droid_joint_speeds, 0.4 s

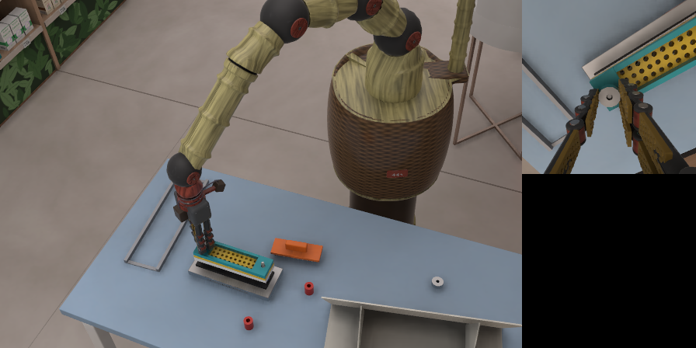R joints 53 40 28 67 -1 45 1, 442 -557 108, -1 0 -100, 81 59 -1, 28. Torso joints 409. Base. Camera 1523 -297 1489, -69 -5 -72, 1 100 -8

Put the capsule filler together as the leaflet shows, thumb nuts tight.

[0.00, 0.01, 0.00, -0.01, 0.02, 0.01, 0.65, 0.84, 0.000, 0.000, 0.000, 0.000]
